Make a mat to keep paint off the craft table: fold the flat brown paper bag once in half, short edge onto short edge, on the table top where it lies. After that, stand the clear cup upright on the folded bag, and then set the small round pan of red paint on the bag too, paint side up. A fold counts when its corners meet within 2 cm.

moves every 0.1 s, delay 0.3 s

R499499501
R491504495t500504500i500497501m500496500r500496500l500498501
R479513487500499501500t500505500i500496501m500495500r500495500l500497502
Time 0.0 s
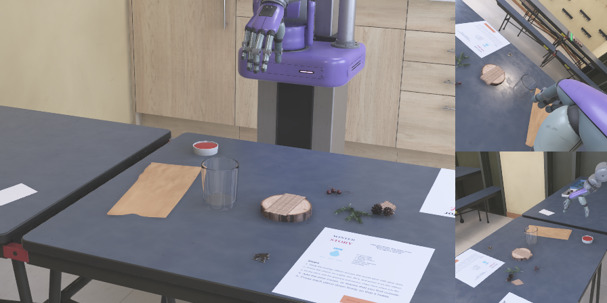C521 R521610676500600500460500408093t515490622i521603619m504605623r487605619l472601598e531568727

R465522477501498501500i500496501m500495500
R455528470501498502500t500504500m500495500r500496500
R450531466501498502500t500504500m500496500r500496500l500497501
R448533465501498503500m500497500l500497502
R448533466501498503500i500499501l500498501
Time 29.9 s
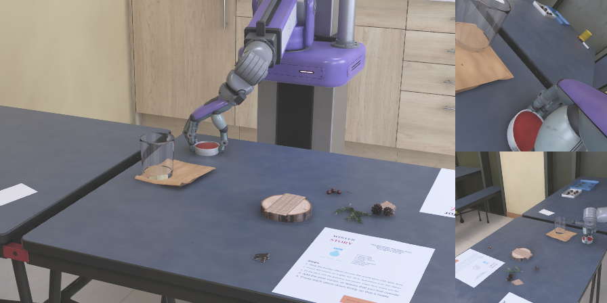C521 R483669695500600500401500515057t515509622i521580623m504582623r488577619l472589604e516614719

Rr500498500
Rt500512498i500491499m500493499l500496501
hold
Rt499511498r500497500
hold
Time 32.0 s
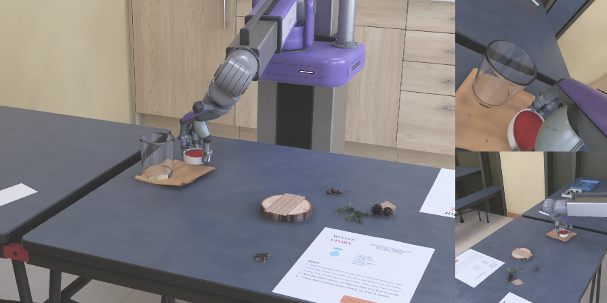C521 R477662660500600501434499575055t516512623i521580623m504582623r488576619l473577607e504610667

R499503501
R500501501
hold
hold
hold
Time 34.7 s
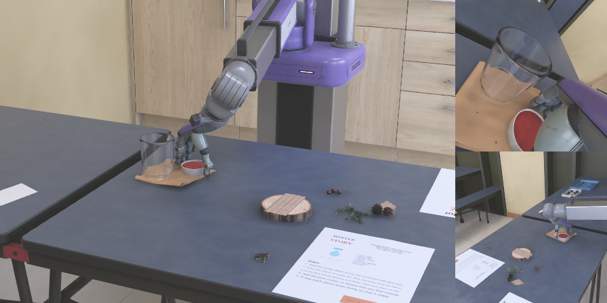C521 R476668660500600500434500575085t515497622i521597621m504598623r487598619l472596601e503615666

R504439506
R504432505
R504434505
R503444504
R501462503499500500500
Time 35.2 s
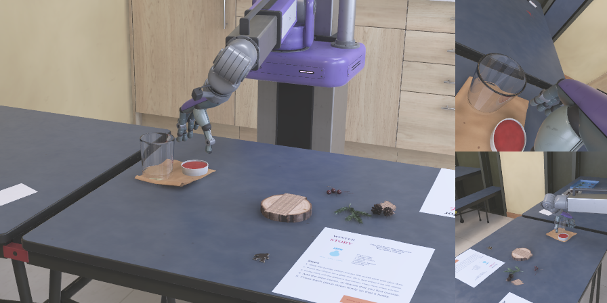C521 R477651661500600500433500575085t515497622i521597621m504598623r487598619l472596601e505600668

R500481501
R499494501
hold
hold
hold
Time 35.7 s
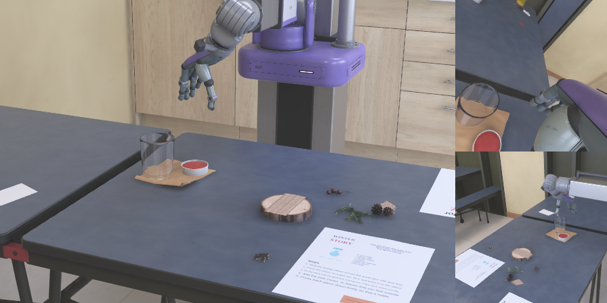C521 R479628663500600499433501575085t515497622i521597621m504598623r487598619l472596601e506581670

hold
hold
hold
hold
hold
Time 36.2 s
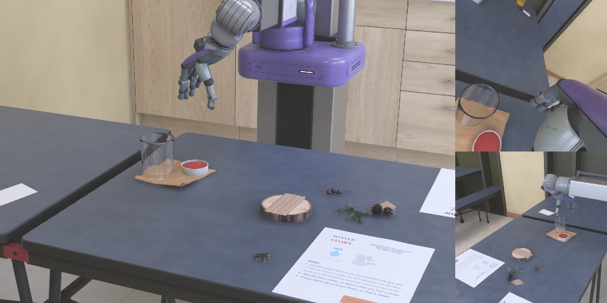C521 R478628662499600499433501575085t515497622i521597621m504598623r487598619l472596601e506581669

hold
hold
hold
hold
hold
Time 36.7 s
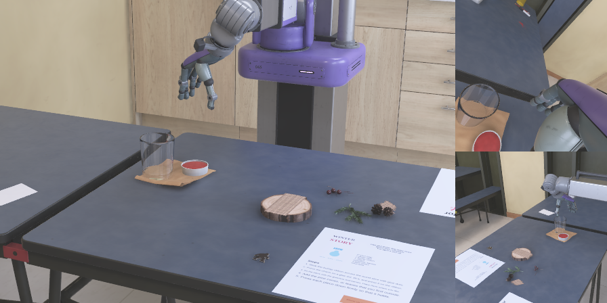C521 R478628662499600499433501575085t515497622i521597621m504598623r487598619l472596601e506581669

done
